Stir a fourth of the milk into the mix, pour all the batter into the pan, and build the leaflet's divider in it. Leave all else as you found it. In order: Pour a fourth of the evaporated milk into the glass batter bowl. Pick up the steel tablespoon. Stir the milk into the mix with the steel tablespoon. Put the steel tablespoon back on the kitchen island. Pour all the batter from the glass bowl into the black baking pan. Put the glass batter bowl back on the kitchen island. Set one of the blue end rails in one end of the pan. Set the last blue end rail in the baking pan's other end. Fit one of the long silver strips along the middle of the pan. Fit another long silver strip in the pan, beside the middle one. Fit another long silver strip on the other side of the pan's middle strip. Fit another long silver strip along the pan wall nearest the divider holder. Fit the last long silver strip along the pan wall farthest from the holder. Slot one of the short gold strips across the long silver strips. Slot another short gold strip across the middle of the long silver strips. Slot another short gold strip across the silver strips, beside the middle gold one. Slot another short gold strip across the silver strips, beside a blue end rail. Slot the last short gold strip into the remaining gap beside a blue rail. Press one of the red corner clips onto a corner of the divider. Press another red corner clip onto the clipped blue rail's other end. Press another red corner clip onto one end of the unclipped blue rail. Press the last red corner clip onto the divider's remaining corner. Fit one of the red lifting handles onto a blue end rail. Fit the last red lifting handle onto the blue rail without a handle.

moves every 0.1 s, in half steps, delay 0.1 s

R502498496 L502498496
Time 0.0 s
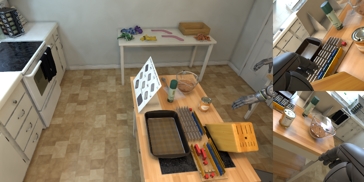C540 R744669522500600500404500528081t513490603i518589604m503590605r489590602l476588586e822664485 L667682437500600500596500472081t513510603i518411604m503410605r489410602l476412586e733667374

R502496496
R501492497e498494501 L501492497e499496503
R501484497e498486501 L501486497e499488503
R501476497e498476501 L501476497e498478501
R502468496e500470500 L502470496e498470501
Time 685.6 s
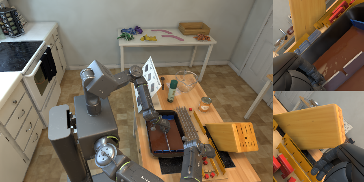C540 R594705370516599506592483534013t512527604i520552605m505552605r492533555l482533550e532648293 L553733428511599501401511494000t512464604i519455605m505455605r491464547l482465543e500660490

L497500501
hold
hold
hold
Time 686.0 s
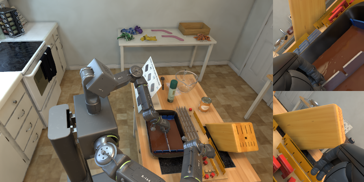C540 R594705370516599506592483534013t512527604i520552605m505552605r492533555l482533550e532647293 L553733428511599501401511494000t512464604i519455605m505455605r491464547l482465543e500660490

Lt505465477i495521488m499519487
Lt502480491i498511495m500510494
Lt501500500i499500500m500501500
Lt500501500i500499500m500499500
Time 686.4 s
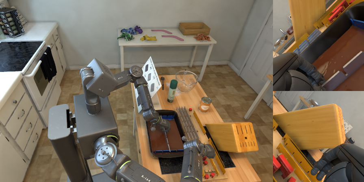C540 R594705370516599506592483534013t512527604i520552605m505552605r492533555l482533550e532647293 L553733428511599501401511494000t512464604i520455605m505455605r491464547l482465543e500660490

Lt499501500i500498500m498498500
Lt500501499i500498499m499498499
Lt500502500i500497500m499497500
Lt500503499i500496500m499496500
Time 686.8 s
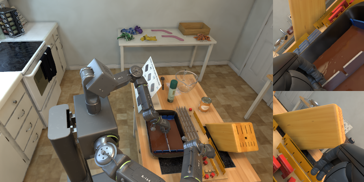C540 R594705370516599506592483534013t512527604i520552605m505552605r492533555l482533550e532647293 L553733428511599501401511494002t512467604i520453605m505453605r491464547l482465543e500660490

Li500497500m500498500
Lt500503500r500500501l500502502
Lm501500500r500502505l500501502
Lr500501504l501502505
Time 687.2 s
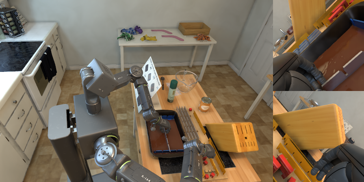C540 R594705370516599506592483534013t512527604i520552605m505552605r492533555l482533550e532647293 L553733428511599501401511494008t512470603i520450605m505450605r491464547l482465543e500660490

Lt501501501l500500503
Lr500500502l500500502
Ll500500501
Re501508503 L497496501r500500502l500500501
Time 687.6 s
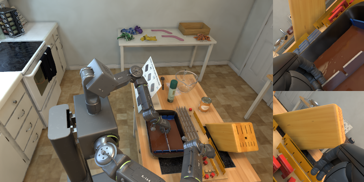C540 R594705370516599506592483534013t512527604i520552605m505552605r492533555l482533550e532647293 L553733428511599501401511494009t513472604i520449605m505450605r491466552l482466547e500660490

L497476501
L501452503t500499500i500502500m500501500r500500503l501501502
L517424510499500502500t500494498m500502499r500501502
L539416520t500499500i500501500m500501500e489442504
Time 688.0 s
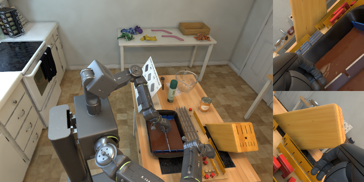C540 R594705370515599506592483534013t512527604i520552605m505552605r492533555l482533550e532648293 L553730428511599501401511494009t513472605i520450605m505450605r491466554l481467548e499658491

L572436535500498504500t500493498i500502499m500502499e498454495
L599464549499498506500t501487495i499506498m500506498r500500498l500499498e505472489
L617486557499498508500t500499500i500501500m500501500r501500500l500499500e515494481
L624496560499498506500t501495498i499503499m500502499r500499499l500499499e524506471
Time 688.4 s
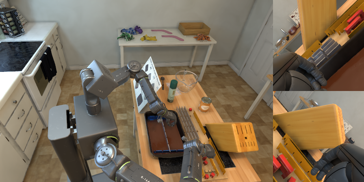C540 R594705370516599506592483534013t512527604i520552605m505552605r492533555l482533550e532648293 L564719433508600501401508493000t513465603i520453604m505453604r491467555l482468549e498651491

L626498561499498506500t499508503i501497501m500497502r500500501l500500501e533516460
L624500560500496504500e540526450
L623502558498496504500e545536439
L618512555498498504500t500503501i500499501e548552427
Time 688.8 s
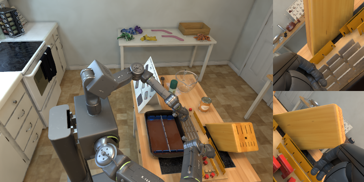C540 R594705370516599506592483534013t512527604i520552605m505552605r492533555l482533550e532648293 L586719443502600500400502492002t512467604i520452605m505452605r492466555l482467549e503652485

L591536546499498502500e545562430
L559558531e534564439
L528552517e520548461
hold
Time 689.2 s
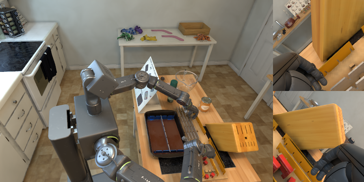C540 R594705370516599506592483534013t512527604i520552605m505552605r492533555l482533550e532648293 L603724451499600499400499491006t512470605i520451606m505451605r492466555l482467550e510661474

L498512504
hold
hold
hold
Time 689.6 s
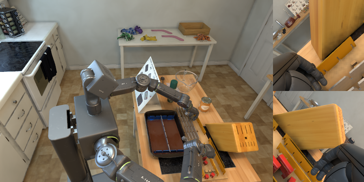C540 R594705370516599506592483534013t512527604i520552605m505552605r492533555l482533550e532648293 L604728452500600499400500490006t512470605i520451606m505451605r492466555l482467550e511664472

hold
hold
L496498500
hold
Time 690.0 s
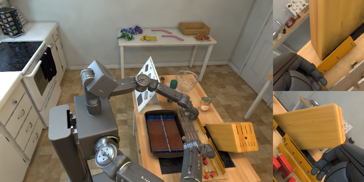C540 R594705370516599506592483534013t512527604i520552605m505552605r492533555l482533550e532648293 L605728452500600500400500490006t512470605i520451606m505451605r492466555l482467550e511664472

hold
L496508500
L494516499502500501500
L494522499
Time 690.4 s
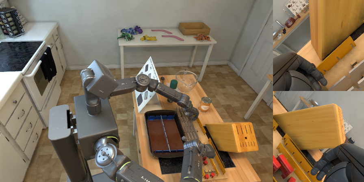C540 R594705370516599506592483534013t512527604i520552605m505552605r492533555l482533550e532648293 L604728452500600500400500490006t512470605i520451606m505451605r492466555l482467550e511664472

L496518500
hold
L496504500
hold
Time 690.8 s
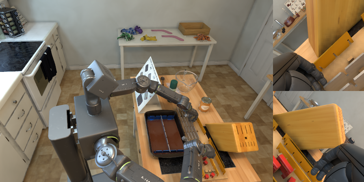C540 R594705370516599506592483534013t512527604i520552605m505552605r492533555l482533550e532648293 L604732451500600500400500490006t512470605i520451606m505451605r492466555l482467550e511666471

hold
hold
Lt500494500i500506500m500505500
hold
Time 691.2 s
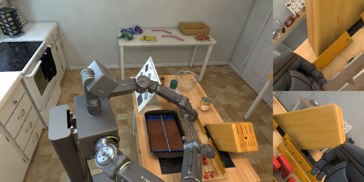C540 R594705370516599506592483534013t512527604i520552605m505552605r492533555l482533550e532648293 L604732451500600500400500490006t512470605i520451606m505451605r492466555l482467550e511666471

Lt500494500i500507500m500506500
Lt501491497i499505498m500504498
Lt503475487i497512494m499510493r500499498l501500499
Lt506462475i495518490m498516488r500500497l501500498
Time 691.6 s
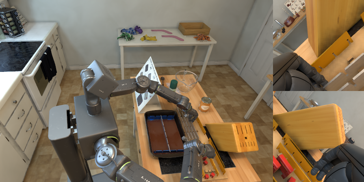C540 R594705370516599506592483534013t512527604i520552605m505552605r492533555l482533550e532648293 L604732451500600500400500490000t512467606i520456606m506455606r492466555l482467550e511666471

Lt507460471i494519488m498518487
Lt507461473i493522488m498519488r500500498l501500498
Lr500500498l500500498
Lm498520487r500500498
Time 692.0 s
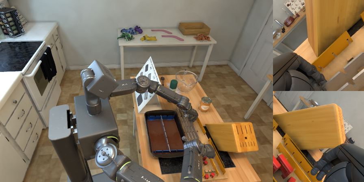C540 R594705370515599506592483534013t512527604i520552605m505552605r492533555l482533550e532648293 L604732451500600500400500490000t512464604i520455606m505455605r492466552l483467547e511666471

Lr500500498l500500498
hold
L497494501i493522487r500500498l500499498
L497470501
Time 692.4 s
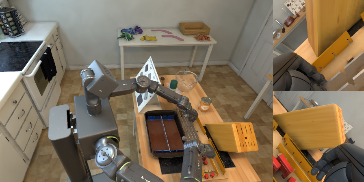C540 R594705370516599506592483534013t512527604i520552605m505552605r492533555l482533550e532648293 L604732451500600500400500490000t512464604i520456606m505455605r492466550l482467545e511666471

L494442499
L481416494r500499498l500499499
L463404485
L432426465499502497500e472432549
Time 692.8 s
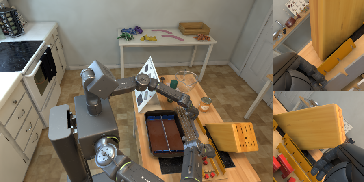C540 R594705370515599506592483534013t512527604i520552605m505552605r492533555l482533550e532648293 L604724451500600501400500490000t512464604i521456605m505455605r492466549l482466544e511662473

L403458448499502497500e466436551
L382486436499502497500e463446549
L373496432499502497500i493521488r500499500
L371498431499502497500
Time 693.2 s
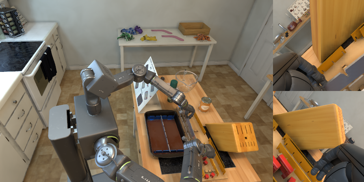C540 R594705370516599506592483534013t512527604i520552605m505552605r492533555l482533550e532648293 L590715443502600501400502491000t512464604i521456605m506455605r492465547l482465543e505650482

L375502433499502497500
L394522443501502498500e490498513
L419540457e501512503
L452538474500502500500
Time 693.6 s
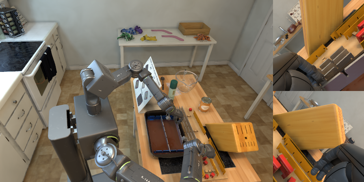C540 R594705370516599506592483534013t512527604i520552605m505552605r492533555l482533550e532648293 L570716432505600501400505492000t512464604i521456605m506455605r492465548l482465543e501647487

L475522487
L491508496
hold
hold
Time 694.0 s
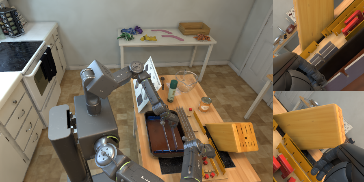C540 R594705370515599506592483534013t512527604i520552605m505552605r492533555l482533550e532648293 L564721428505600501400505493000t512464604i521456605m506455605r492465548l482465543e501649487

hold
L500504500501494498500
L500510500502488495500
L500518500
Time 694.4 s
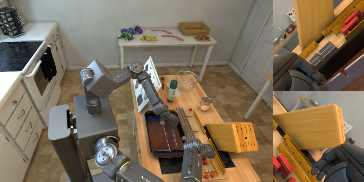C540 R594705370516599506592483534013t512527604i520552605m505552605r492533555l482533550e532648293 L564721428505600501400505492000t512464604i521456605m506455605r492465548l482465543e502649487

L498526499500494496500
L497532501
L497534501
L496532500
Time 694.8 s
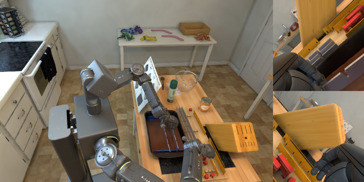C540 R594705370516599506592483534013t512527604i520552605m505552605r492533555l482533550e532648293 L565725428508600502401508488000t512464604i521456605m506455605r492465548l482465543e503653485

L496528500
L496524500t509462474r499499499e504510495
L497520501
L497514501
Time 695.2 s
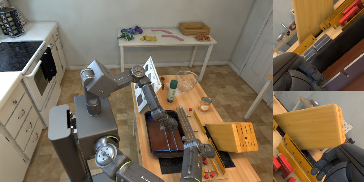C540 R594705370516599506592483534013t512527604i520552605m505552605r492533555l482533550e532648293 L564731428508600501401508488000t512464604i521456605m506455605r492464547l482465543e504657485

hold
hold
hold
hold
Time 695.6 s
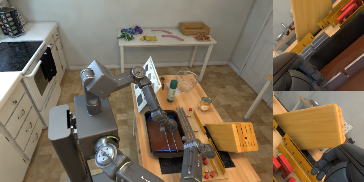C540 R594705370516599506592483534013t512527604i520552605m505552605r492533555l482533550e532648293 L564733428508600501401508488000t512464604i521456605m506455605r491464547l482465543e504657484

hold
Lt504478490i496511495m499511494
Lt501500500i500501500m500501500
Lt500501500i501499500m500499500
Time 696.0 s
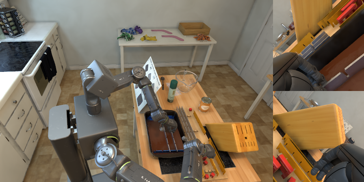C540 R594705370516599506592483534013t512527604i520552605m505552605r492533555l482533550e532648293 L564733428508600501401508488000t512465604i520456605m506455605r491464547l482465543e504657484

Lt500501500i501498500m499498500
Lt500501499i500498499m500498499
Lt500502499i500497499m500498499
Lt500505500i500495500m499495500r500501503l500500501
